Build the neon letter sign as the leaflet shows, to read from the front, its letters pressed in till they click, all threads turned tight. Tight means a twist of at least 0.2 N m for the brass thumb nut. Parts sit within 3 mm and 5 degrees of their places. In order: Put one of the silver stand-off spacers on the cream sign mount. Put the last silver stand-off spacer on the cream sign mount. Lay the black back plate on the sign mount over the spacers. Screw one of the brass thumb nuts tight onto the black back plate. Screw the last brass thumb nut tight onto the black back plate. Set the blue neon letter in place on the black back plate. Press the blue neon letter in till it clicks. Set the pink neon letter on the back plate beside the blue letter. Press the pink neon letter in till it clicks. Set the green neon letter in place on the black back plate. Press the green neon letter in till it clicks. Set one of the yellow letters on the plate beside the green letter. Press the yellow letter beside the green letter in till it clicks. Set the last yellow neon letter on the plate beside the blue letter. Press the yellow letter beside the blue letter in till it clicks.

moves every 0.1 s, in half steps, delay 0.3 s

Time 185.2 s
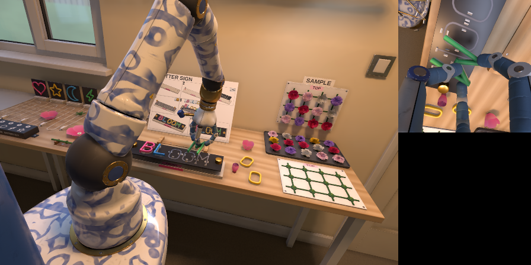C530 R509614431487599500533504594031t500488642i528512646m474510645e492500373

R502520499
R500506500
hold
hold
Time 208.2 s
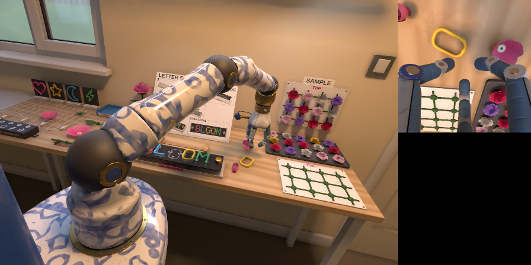C530 R566620447500600499558501582033t500475646i522512646m479512646e514536388

R500542500m504498500
R498550501i498499499m503499499
R498554501t500505498i493496497m507496497
R500550500t500500501i499500500m501499500
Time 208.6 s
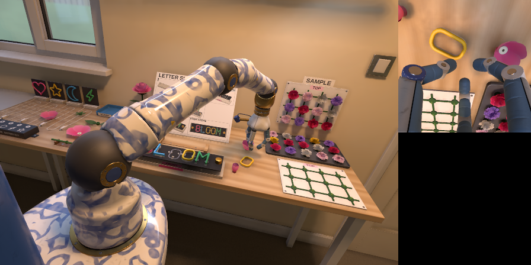C530 R567624447500600499558501582027t500479646i519511646m482511646e515537389

R500538500500500500500t500503499i496497498m504497498
R500526500t500499501i502501502m497501502
R500512500t500502500i498499500m502499500
Rt500499501i502501502m497502502
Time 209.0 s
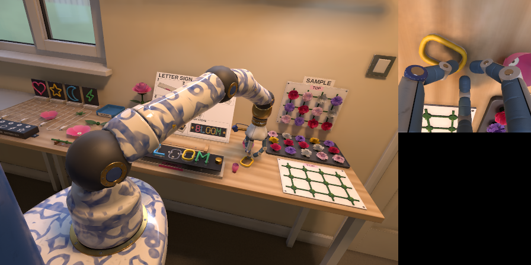C530 R566635447500600499558501582019t500481646i515509645m486508645e516543390

Ri502501501
hold
Rt500502500i498499500m502499500
Rt500505500i496498500m504498500
hold
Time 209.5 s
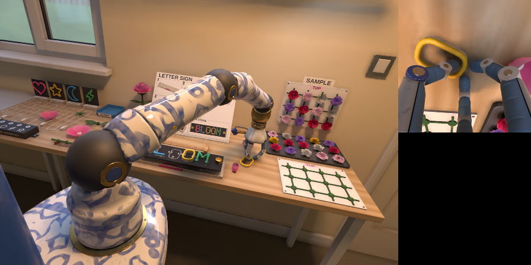C530 R566637447500600499558501582021t500481646i516509646m484509646e516545391

Rt500505500i496498500m504498500
Rt500505500i496498500m504497500
Rt500505500i496497500m504497500
Rt500501499i499499499m501499499
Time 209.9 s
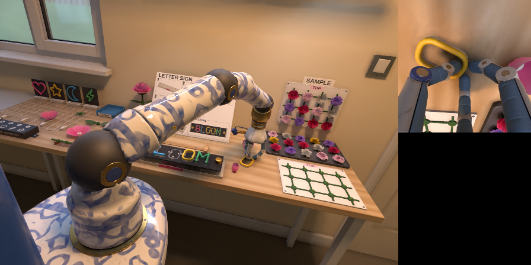C530 R566637447500600499558501582015t500485646i513508647m487508647e516544391

Rt500504497i494496496m506496496
Rt500509495i489493493m511494493
Rt500511494i487492492m513492492
Ri489493493
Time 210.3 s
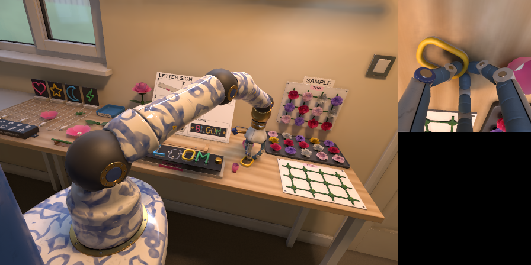C530 R566637447500600499558501582010t500487647i511507647m489507647e516544391

Rm509492494
Ri491492494
hold
hold
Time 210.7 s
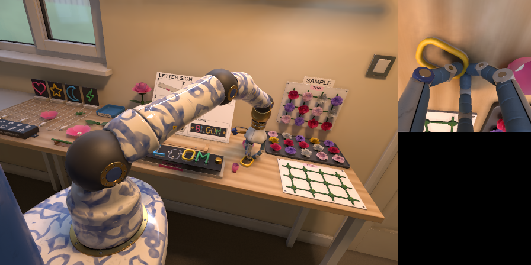C530 R566637447500600499558501582005t500489646i508506645m492506645e516544391

R500482500
R500460500
R497442499504498495500i492491494m508491494
R493434499510496490500
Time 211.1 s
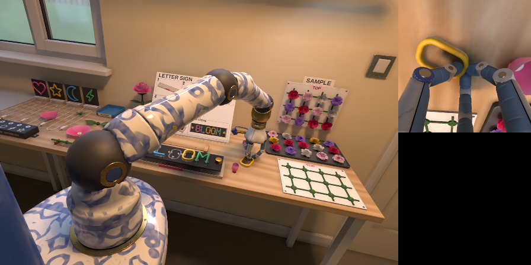C530 R566637447500600499558501582005t500488646i508506645m492506645e516544391

R485434497521496481500
R474440494530494472500
R458450491536494466500
R448460493538492465500
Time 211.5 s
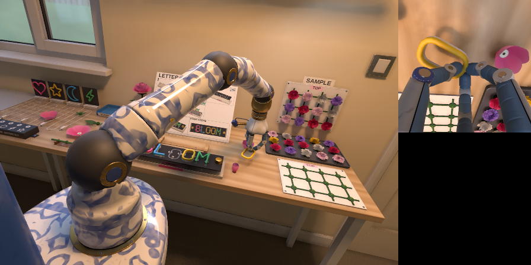C530 R566624447505600505556493583005t500488646i508505645m492505645e513534388

R441470492533492472500i493491495m507491495
R433480492526490481500
R420488492513488490500
R407492493502486499500
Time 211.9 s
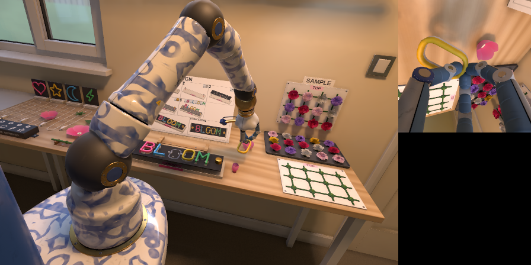C530 R557614446528590532545458579005t500488646i508505645m492505645e501508377

R393496494497484502500
R386500493497482504500
R381502493496482505500
R386502493496482505500
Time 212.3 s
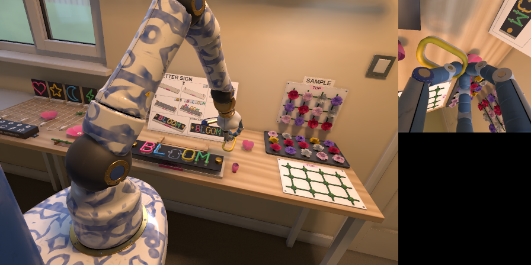C530 R538611445530585543535449578005t500487646i508505645m492505645e490498372

R400500494491484509500
R417500496482488513500t500512494i494492495m506491495
R428504499469490518500
R435506502459490521500
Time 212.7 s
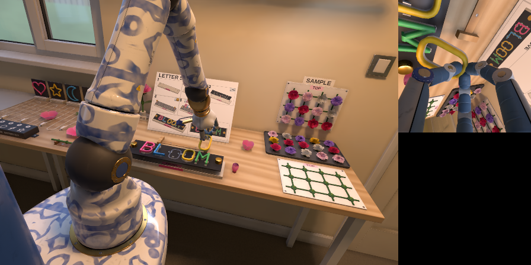C530 R513611443522587544526451584005t500487646i508505645m492505645e478493370

R439508502454492521500
R441512501453492519500
R447524500462494514500
R457534501474494510500
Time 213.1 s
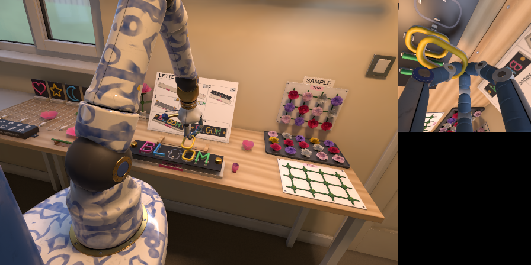C530 R498612442508597523523476594005t500487646i508505645m492504645e476493371

R477538499485496506500
R493536499t500513494i495491496m505491496
R500522500500500500500
hold
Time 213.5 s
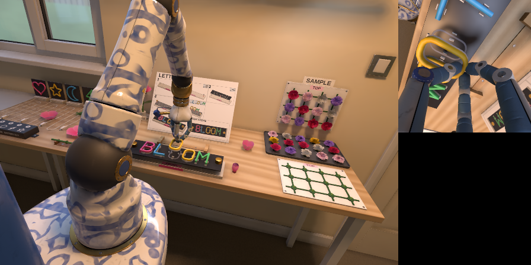C530 R488617441499600499520501598005t500487646i508505645m492504645e476500382

hold
R502500499
hold
hold
R500510500496500497500
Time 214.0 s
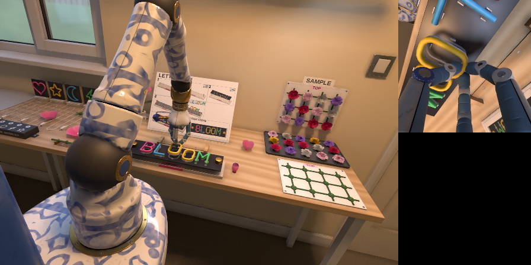C530 R486622441498600497520503598005t500487647i509504646m491504646e477502385

R501520502494500497500
R501524502495500498500
R500522500e507514512
R500512500e507506505
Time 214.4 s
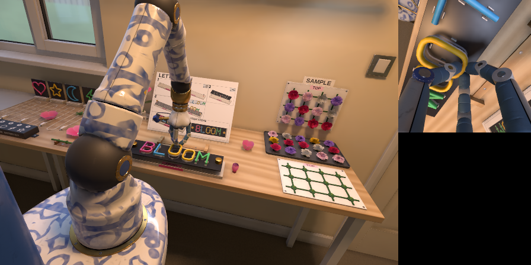C530 R487623441499600495520505598005t500487647i509504646m491504646e477503386

Re504502503
hold
hold
Rt500507497i498495498m502496498
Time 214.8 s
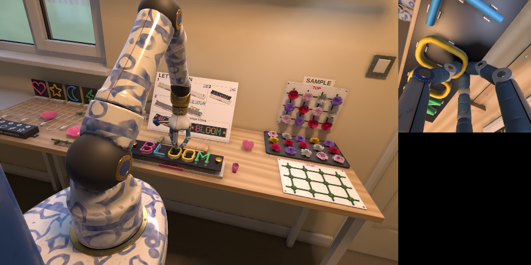C530 R487627441500600494520506598005t500487647i509505646m491504646e478506389

Rt500499500i499500500m501500500
Ri501500500m499500500
Rt500498500i502500500m498500500
Rt500498500i502500500m498501500
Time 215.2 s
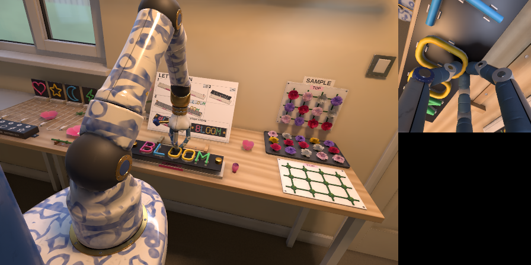C530 R487627441500600494520506598006t500487647i509505646m491505646e478506389

Rt500497500i503501500m497501500
Rt500492500i509505500m491505500
Ri512506500m490506500
R500500500m493505501
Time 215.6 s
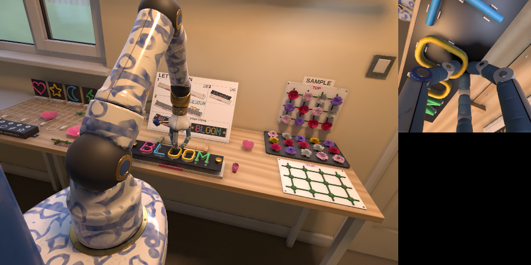C530 R487627441500600494520506598010t500485647i510506646m490506646e478506389

Ri507504501
Rm498501501
Rm498501501
R500498500
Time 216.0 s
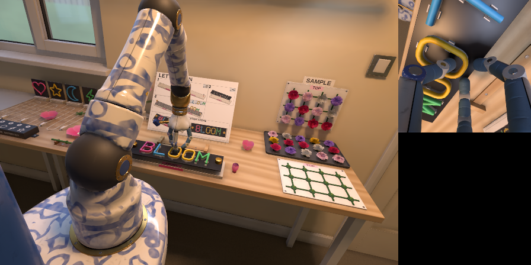C530 R487627441500600494520506598029t500477647i521511646m482511646e478506389

R500492500m498501501
R500484500i499500501
R500476500i497499501
R498478492i497499500
R494490478502500499500m500500499
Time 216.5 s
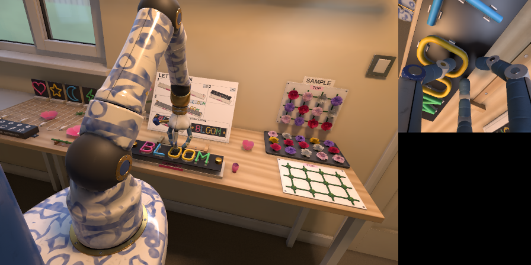C530 R487626441500600494520506598033t500477647i523513646m480512647e478505388

R493498467504500500500
R493500463504500500500
R493500463504500500500
R491500464504500500500
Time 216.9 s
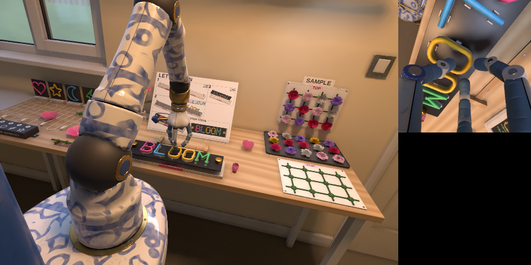C530 R486623438500600495520505598031t500477647i520512647m480512647e477502385

R494502473504500500500
R498508488
R499510498
R500510500
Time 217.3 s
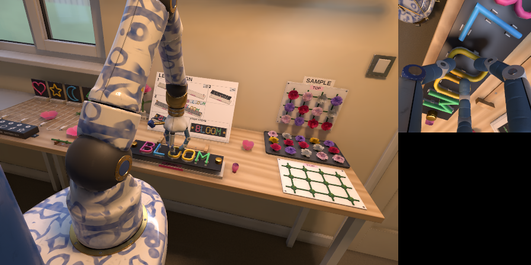C530 R484623430500600499520501598031t500477647i520512647m480512646e475498380

R500512500m500500501
R500514500i500500501
R499518498
R499522498m501501501
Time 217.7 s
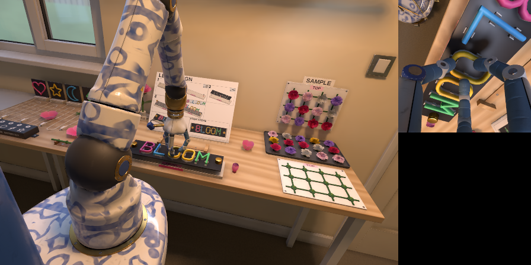C530 R484624429500600500520500598030t500477647i520511646m480511646e475497379

R501524497t500501499
R501528497i500501502m501501502
R501530497m501502502
Rt500503499i499500500m502501500
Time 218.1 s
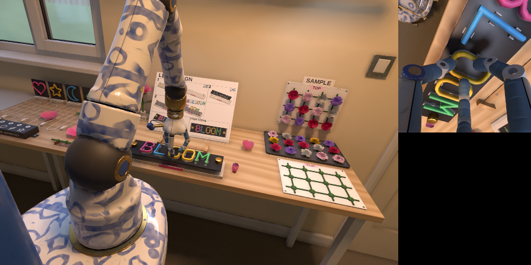C530 R484624430500600501520499598030t500476647i520511646m480511646e475498379

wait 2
Rm502500501
R499516498t500500501i500501501m500501501
R499498498t500490501i509505502m491505502
R501470497502500499500t500479501i518511502m482511502
R502436499510500497500t500477500i520511501m480512501
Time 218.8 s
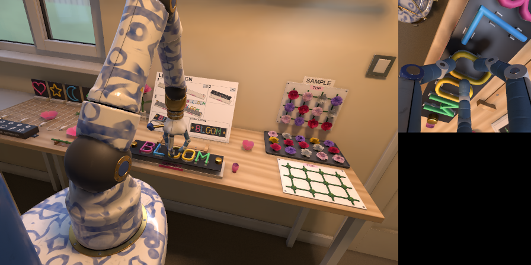C530 R484624430500600500520499598031t500477646i520511644m479511645e475498380

R500420500524500493500m486508500
R501422502538500490500i507504500
R503428501546500488500
R504430503548500487500
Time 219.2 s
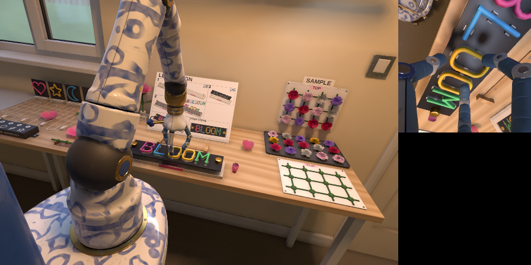C530 R484618429501600503520497598065t500459647i534520647m465520647e474494374

R505430504540500489500
R506428506524500493500
R504434507510500497500
R504446507503500498500
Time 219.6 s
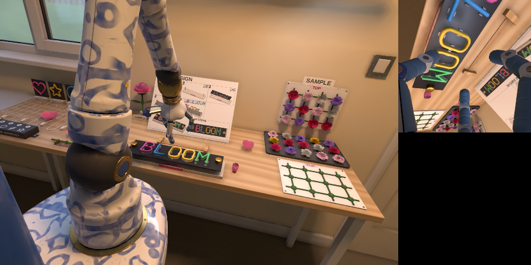C530 R485601431510593535518464592079t500452646i541524647m459524646e466484354

R503466505
hold
R501498502
hold
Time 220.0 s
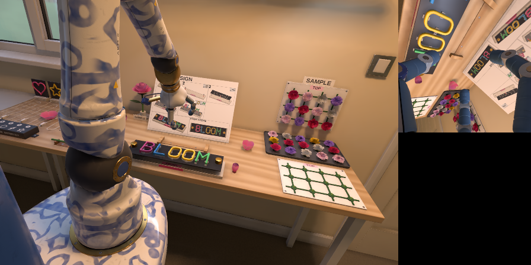C530 R486587433513588545517453587079t500452646i541524647m459524646e461482342

hold
hold
hold
hold
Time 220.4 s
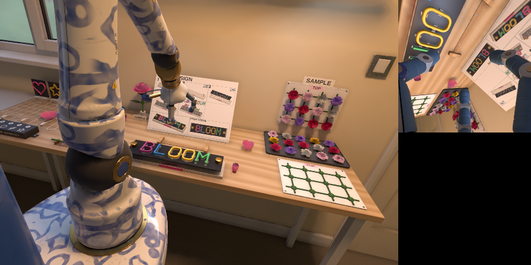C530 R486585433513588545517453587079t500452646i541524647m459524646e461482341

hold
hold
hold
hold
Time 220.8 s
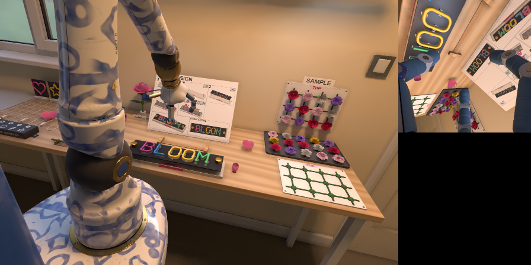C530 R486585433513588545517453587079t500452646i541524647m459524646e461482341

hold
hold
hold
hold
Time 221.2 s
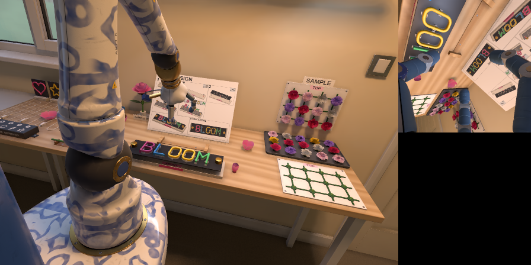C530 R486585433513588545517453587079t500452646i541524647m459524646e461482341

done
